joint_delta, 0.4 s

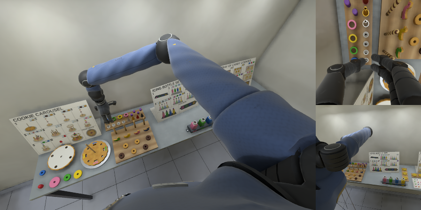R joints 86 1 -108 84 -71 -2 -10, 710 194 128, -1 0 -100, -100 -7 1, 13, tips 0 -19 176, 15 17 178, -15 17 178. Torso joints 878. Base. Head -15 50. Camera 140 -15 889, 61 -17 -77, -26 -97 1

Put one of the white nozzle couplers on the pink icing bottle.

R467445477413529495475500i500500500m500500500 T493 B500500500 E501500
